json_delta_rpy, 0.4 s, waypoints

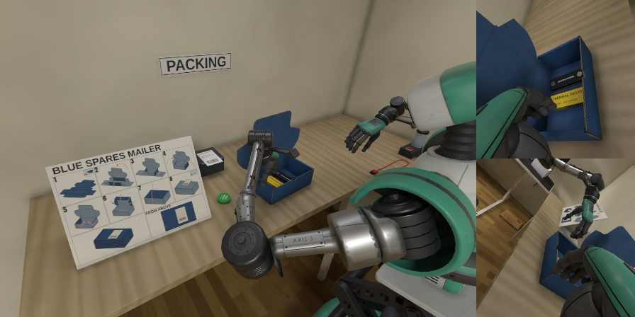R 374 -284 970, 17 23 -96, 13 96 25, 68, tips 15 5 124, 21 88 125, 4 88 125, -12 88 121, -28 90 109. L 497 108 927, 3 4 -100, -42 91 3, 91, tips 15 6 124, 21 -99 125, 4 -100 125, -12 -100 122, -28 -99 105. Base. Camera -2 669 1456, 66 -55 -52, -63 -78 3

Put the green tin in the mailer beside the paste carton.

{"right": {"position": {"x": 0.2, "y": 0.5, "z": 0.1}, "rotation": {"roll": -0.3, "pitch": 0.1, "yaw": 0.2}, "thumb": {"thumb_x": 0.0, "thumb_y": -0.3, "thumb_z": 0.0}, "index": {"index_x": 0.0, "index_y": -0.2, "index_z": 0.0}, "middle": {"middle_x": 0.0, "middle_y": -0.3, "middle_z": 0.0}, "ring": {"ring_x": 0.0, "ring_y": 0.1, "ring_z": 0.0}, "little": {"little_x": 0.0, "little_y": 0.1, "little_z": 0.2}}, "left": {"position": {"x": 10.3, "y": 76.8, "z": -11.6}, "rotation": {"roll": 1.8, "pitch": -2.8, "yaw": 22.3}, "grip": 0.94, "thumb": {"thumb_x": 0.0, "thumb_y": -0.5, "thumb_z": -0.3}, "index": {"index_x": -0.2, "index_y": 0.6, "index_z": -0.1}, "middle": {"middle_x": 0.1, "middle_y": -0.2, "middle_z": 0.0}, "ring": {"ring_x": 0.1, "ring_y": -0.6, "ring_z": 0.0}, "little": {"little_x": -0.2, "little_y": -1.0, "little_z": -0.1}}, "base": {"forward": -0.1, "left": -0.5, "turn_left": 0.0}}
